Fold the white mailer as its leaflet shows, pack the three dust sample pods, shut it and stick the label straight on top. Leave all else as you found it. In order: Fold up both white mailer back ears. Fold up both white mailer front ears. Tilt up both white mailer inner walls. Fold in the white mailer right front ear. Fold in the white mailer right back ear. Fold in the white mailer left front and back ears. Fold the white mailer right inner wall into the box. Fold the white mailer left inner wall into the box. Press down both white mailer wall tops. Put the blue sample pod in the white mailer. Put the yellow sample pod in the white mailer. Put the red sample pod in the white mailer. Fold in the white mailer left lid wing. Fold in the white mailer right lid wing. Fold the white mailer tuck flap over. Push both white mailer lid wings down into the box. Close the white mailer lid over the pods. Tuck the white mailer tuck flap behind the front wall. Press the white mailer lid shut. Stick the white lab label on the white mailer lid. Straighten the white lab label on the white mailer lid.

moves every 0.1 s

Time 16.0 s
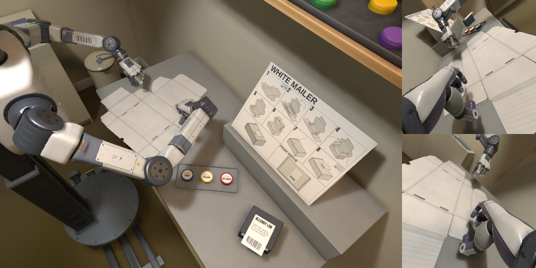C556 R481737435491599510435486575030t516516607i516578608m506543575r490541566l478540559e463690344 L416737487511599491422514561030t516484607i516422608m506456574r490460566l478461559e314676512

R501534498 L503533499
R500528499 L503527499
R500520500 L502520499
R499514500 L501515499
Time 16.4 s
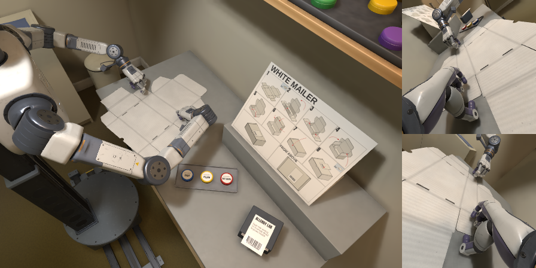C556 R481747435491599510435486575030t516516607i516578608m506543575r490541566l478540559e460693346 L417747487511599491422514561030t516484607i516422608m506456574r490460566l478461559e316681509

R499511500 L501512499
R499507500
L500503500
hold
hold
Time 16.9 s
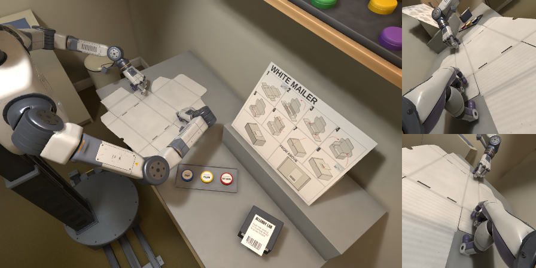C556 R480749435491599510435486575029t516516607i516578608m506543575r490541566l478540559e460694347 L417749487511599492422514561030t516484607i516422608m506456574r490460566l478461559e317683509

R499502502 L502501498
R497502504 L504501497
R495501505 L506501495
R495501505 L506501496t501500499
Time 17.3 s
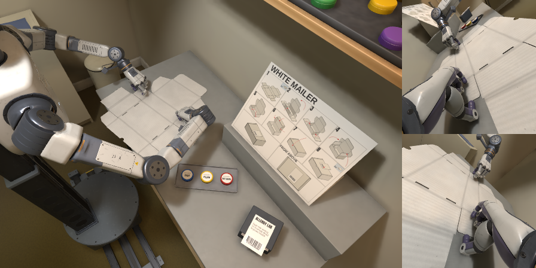C556 R479749436492599510435487575030t516516607i516578608m506543575r490541566l478540559e459694347 L419749486511599492422514561030t516484607i516422608m506456574r490460566l478461559e318683509

R496501503
L502501498500500500500
hold
Lt500499499
Rt501501500
R499500501501500501500 L501499498
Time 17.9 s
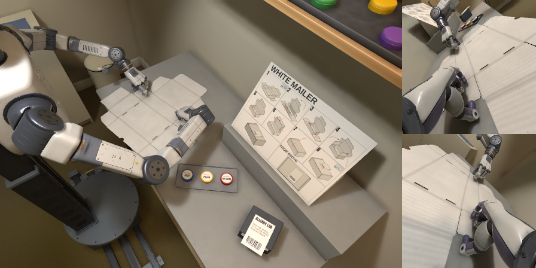C556 R479749436492599510435487575030t516515607i516578608m506543575r490541566l478540559e459695348 L419749486511599492422514561030t516484607i516422608m506456574r490460566l478461559e319683509

R499498501502500502500t501502500 L501497498498500499500
R499497501502500502500 L501495498498500498500
R498495501502500502500t500502499 L502494499498500497500
R498494501503500502500 L501493499498500497500
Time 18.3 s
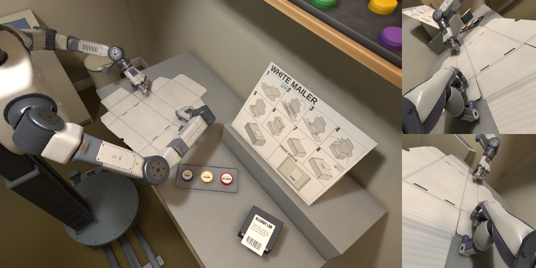C556 R479748436490599512435484575031t516515608i516578608m506543575r490541566l478540559e459695347 L419748485513599490422516561030t516484607i516422608m506456574r490460566l478461559e318683509

R498493501503500503500t500503498 L502493498497500497500t499499499
R499495502 L504494499498501498500
R502497502 L508496501499502499500
R504499503501501501500 L514498504499503499500t499498499
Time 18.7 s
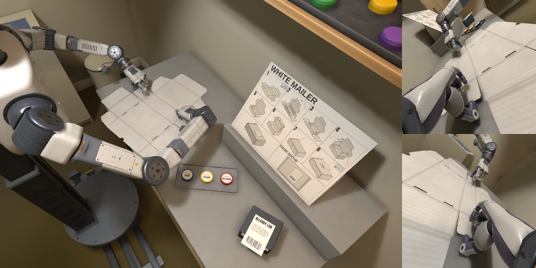C556 R479746436487598515436481574030t516516607i516578608m506543575r490541566l478540559e459695347 L420746486515598488423519561030t516485607i516422608m506456574r490460566l478461559e318683508

R507499503501502500500 L518499506499503499500
R508499503500502500500 L520499507500504500500
R509499503500502500500 L522499507500505500500e525503500
R510499503500503501500 L523499508500505500500
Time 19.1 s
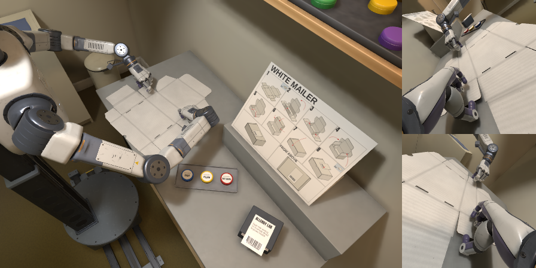C556 R483746437488598515438481576030t516516607i516578608m506543575r490541566l478540559e460694348 L426746489514598487426519565030t516485607i516422608m506456574r490460566l478461559e325685508

R510500503501503500500 L524499509500505499500
R510499503501503500500t499503498 L525498509500505499500t500497499
R510499503500503500500 L525499509500505500500
R511499503500503500500 L526499509500506500500
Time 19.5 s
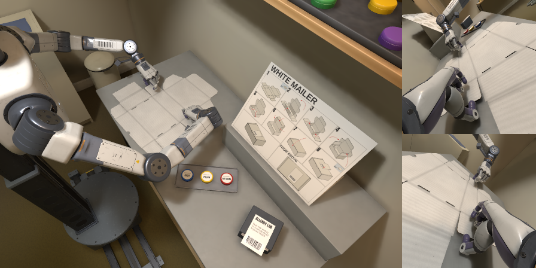C556 R487746437488598516441480578029t516517607i516578608m506543575r490541566l478540559e461693350 L434746493514598487430519569030t516485607i516422608m506456574r490460566l478461559e335686507

R511500504500503500500 L526499508499506500500t499497498
R510500504t500501499 L526499508499506499500
R509499504501502500500 L525498507500505499500
R508499504501502500500 L524498506500505500500t498497498
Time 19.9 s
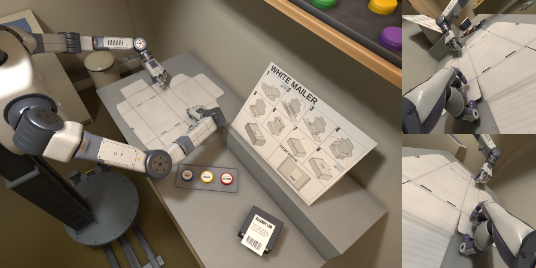C556 R492746437489598516443481580029t516517607i516578608m506543575r490541566l478540559e462692352 L443746497513598485436520574030t516484607i516422608m506456574r490460566l478461559e347687505

R508499504500502500500t499501499 L521498505500504500500
R507499504500502501500 L520499505500504500500
R505499504t499501499 L518499504500504499500
R503499504501501500500 L513499502
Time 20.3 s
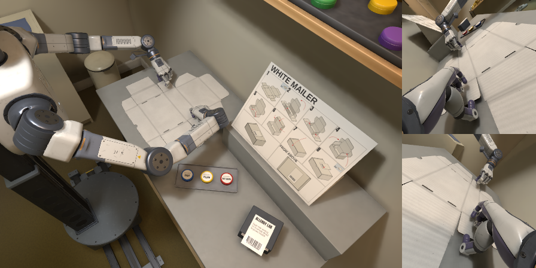C556 R495746438489598516446480582029t516516607i516578608m506543575r490541566l478540559e462691354 L450746500512598485439519577029t515483606i516422608m506456574r490460566l478461559e358685502

Rt499501499 L508499499
hold
Lt500499499
hold
R498499503 L503498497
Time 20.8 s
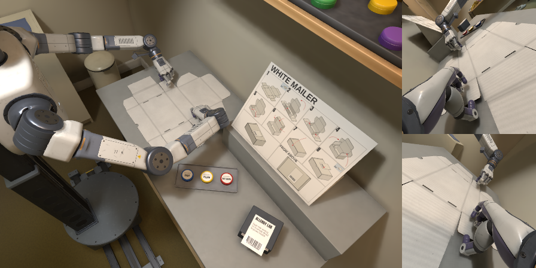C556 R496746438490598517446480582030t516516607i516578608m506543575r490541566l478540559e462690354 L451746501512598485440519578029t516483607i516422608m506456574r490460566l478461559e360685502

R498494503502500502500 L503494496498501498500t500499499
R497489503505500503500 L503489495495501497500
R496484505507500505500 L504484494493500495500
R495482507508500505500t500502499 L505482492492500495500
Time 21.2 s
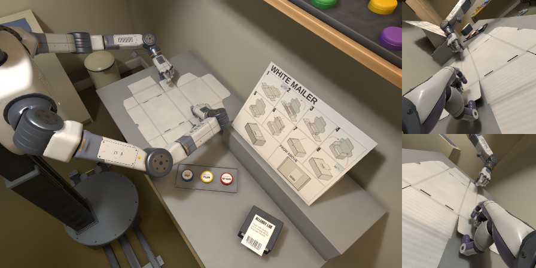C556 R495742438486596522447474581030t515516607i516578608m506543575r490541566l478540559e462691353 L452742500516597479441526576029t516484607i516422608m506456574r490460566l478461559e360685502

R492480511506500504500e501498498 L508479488494500495500t500499499e498498503
R489479515504500503500 L510479484496501497500
R487482519 L513481481
R485486521502499502500 L514486479498501499500
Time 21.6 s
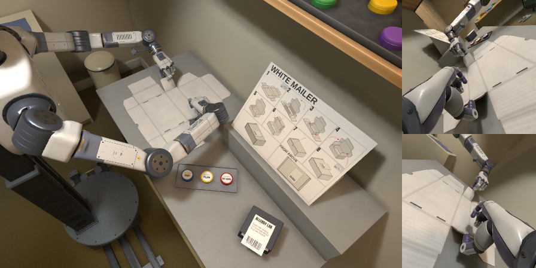C556 R492734443483595527448469580028t515517606i516578608m506543575r490541566l478540559e463690352 L455734495519595476443531576028t516483606i516422608m506456574r490460566l478461559e359683503

R484492523 L516492477498500499500
R484498524502500502500t501499500 L517498477
R484505525502502502500 L517504476497498499500t500502500
R486511523503504502500 L517511478497496499500
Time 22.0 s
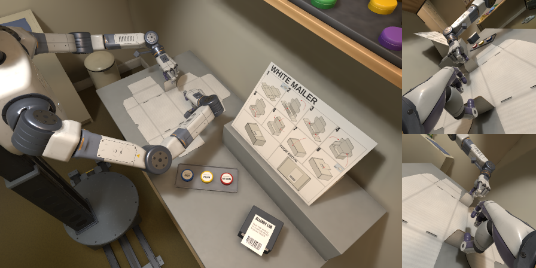C556 R486731452482594529450466579025t515521605i516578608m506543575r490541566l478540559e462691356 L461731487522594474442534574025t515480606i516422608m506456574r490460566l478461559e362684501

R488518521503508503500t501496501 L516518481496492498500t501504501
R491523519504512504500t501494501 L515524485495488497500t501507502
R493520517506516503500t501497501 L513521488495484495500
R494520513507517502500 L509520489495483494500e486519491
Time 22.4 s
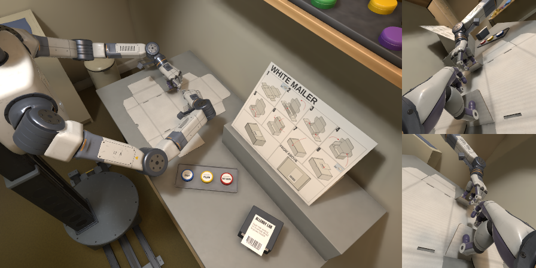C556 R483739459484591537464460584030t516515607i516578608m506543575r490541566l478540559e456697357 L467739481529592473432540562031t516485607i516422608m506456574r490460566l478461559e361690497

R495519509506515501500 L507519492496485495500e487516492
R498515507504511501500t500499500 L506514496497489496500e491512493
R502498500501505500500 L501498503500495499500t500499500
R506480492499499500500 L495480509502501501500t500499499
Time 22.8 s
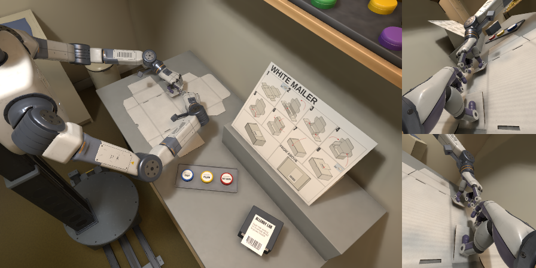C556 R482741461488590542475456586031t517515607i516578608m506543575r490541566l478540559e451702354 L469742480536590474427544552031t516485607i516422608m506456574r490460566l478461559e357695495

R509467487497496499500t499500500 L491467513503504503500
R509465485496495499500t499501500e519482488 L489465513502505503500t500499499
R508466485496495499500 L488465512502505503500
R506468482495494499500 L485468511503506504500
